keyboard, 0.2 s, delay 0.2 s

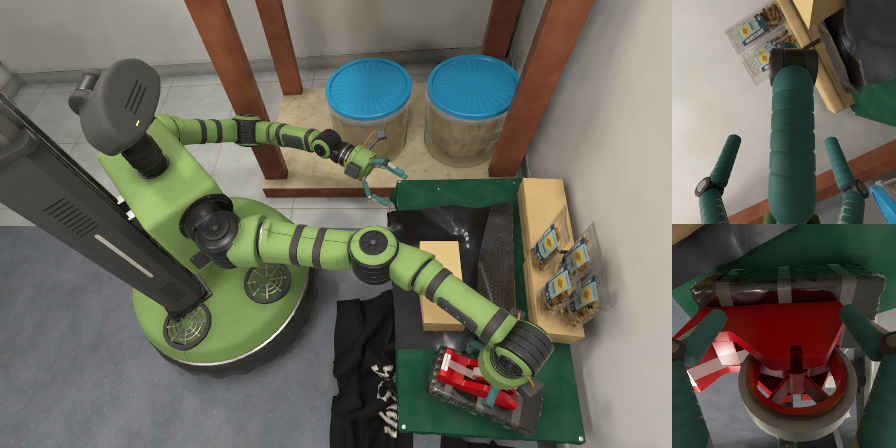R 212 849 134, 1 100 0, 99 -1 11, 102. L 67 812 592, 81 18 -56, -14 98 10, 100. Camera 984, -10 85 51, 99 12 0

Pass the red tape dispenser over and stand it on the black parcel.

R> a5 r34 w1
